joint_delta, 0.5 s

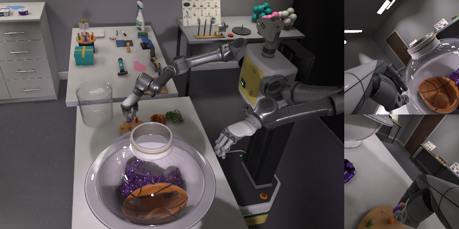R joints 60 31 -54 83 46 -62 32, 781 -57 104, 3 2 -100, 88 47 3, 3, tips 16 36 134, 17 61 135, 7 48 67, -11 47 60. L joints 52 132 -64 135 38 -34 89, 505 553 396, 39 15 -91, -85 -31 -42, 8, tips 17 -38 134, 25 -62 136, 7 -63 135, -12 -64 131. Torso joints 661. Base. Camera 908 1290 1204, -21 -76 -62, -97 23 5

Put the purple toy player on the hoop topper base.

R480448479423472567474497t503524491i505476490m500500500r500499500 L500501500500500500500501t500500500i500499500m500500500r500500500 B500500500
